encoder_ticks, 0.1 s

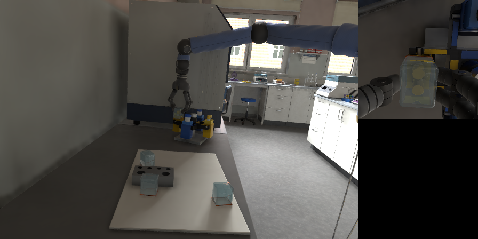R joints 103 54 -122 66 -73 15 -49, 844 -690 170, 1 -1 -100, -87 49 -1, 40, tips 0 -32 176, 15 30 178, -15 31 178. Torso joints 820. Base. Camera 934 781 463, -6 -97 -24, -100 5 7
3225,2666,655,2798,1222,2218,1493,40,0,-32,176,15,30,178,-15,31,178,820,0,0,2048

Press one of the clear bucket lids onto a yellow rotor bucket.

3227,2667,656,2802,1220,2215,1495,25,0,-8,167,15,11,172,-15,12,172,820,0,0,2048
